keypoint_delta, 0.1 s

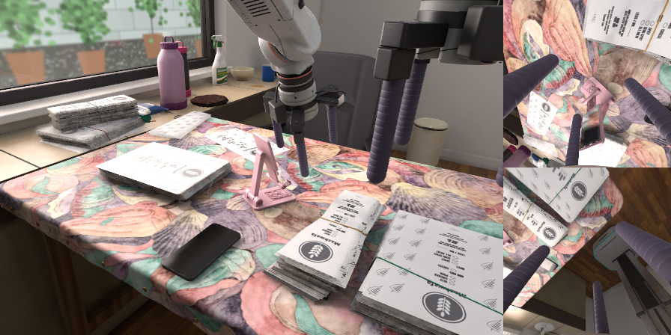R 174 131 306, 0 100 0, 84 0 -54, 116. L 119 272 665, 23 94 25, -15 29 -95, 116. Camera 414, 1 43 90, 100 -2 0

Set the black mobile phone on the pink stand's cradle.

R500500500500500500500500500 L490465487525500517497486515
